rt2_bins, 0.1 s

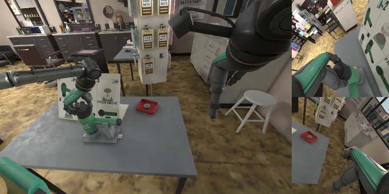R 425 -25 355, 0 0 -100, 100 0 0, 96, tips 15 -12 123, 21 106 124, 4 106 125, -13 107 122, -28 104 102. L 398 466 190, -1 -1 -100, 50 -87 0, 51, tips 16 -14 124, 23 -80 125, 6 -80 125, -10 -40 61, -21 -39 56. Base. Camera 145 34 541, 74 33 -59, 37 -93 -5

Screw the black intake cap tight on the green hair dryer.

0 128 128 128 128 128 128 0 128 128 128 128 128 128 128 128 128 128 128 128 128 128 128 128 128 128 128 128 88 158 128 128 128 128 128 128 128 128 128 128 128 127 128 128 127 128 128 128
